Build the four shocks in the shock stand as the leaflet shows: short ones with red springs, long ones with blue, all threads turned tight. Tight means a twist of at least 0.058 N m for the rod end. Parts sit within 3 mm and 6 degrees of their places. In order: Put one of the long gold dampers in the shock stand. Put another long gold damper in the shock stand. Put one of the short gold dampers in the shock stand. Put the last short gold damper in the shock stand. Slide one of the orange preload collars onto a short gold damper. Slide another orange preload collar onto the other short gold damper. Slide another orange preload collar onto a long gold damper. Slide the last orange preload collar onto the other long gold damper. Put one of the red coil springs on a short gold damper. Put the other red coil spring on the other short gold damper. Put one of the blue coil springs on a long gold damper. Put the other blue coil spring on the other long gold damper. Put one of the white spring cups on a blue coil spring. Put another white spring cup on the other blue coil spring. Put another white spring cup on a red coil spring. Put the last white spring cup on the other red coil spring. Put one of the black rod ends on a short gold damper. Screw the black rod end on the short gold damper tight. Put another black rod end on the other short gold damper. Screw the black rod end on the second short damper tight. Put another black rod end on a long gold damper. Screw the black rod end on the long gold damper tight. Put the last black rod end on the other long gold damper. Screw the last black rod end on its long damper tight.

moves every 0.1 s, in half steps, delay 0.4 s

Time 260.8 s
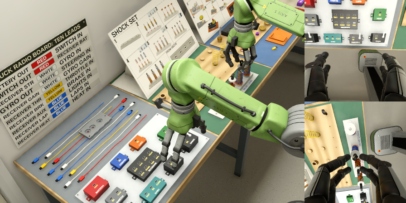C543 R566694500500600500583500445020t518482647i518518647m482519647r482482647e633643463 L508689405500600500561500579126t518574647i518426647m482426647r482574647e577651378

R520498506500378500500e511498498
R518498510500376500500e508508502
R516498514500376500500e505506504
R511498514500380500500e501498506
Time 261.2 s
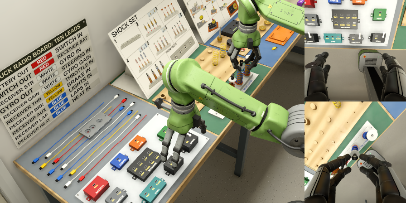C543 R569694499500600500596500529020t518482647i518518647m482519647r482482647e636640462 L508689405500600500561500579126t518574647i518426647m482426647r482574647e577651378

R508500514500392500500e499494505
R506500510500412500500
R504498507500448500500
R502498503500478500500
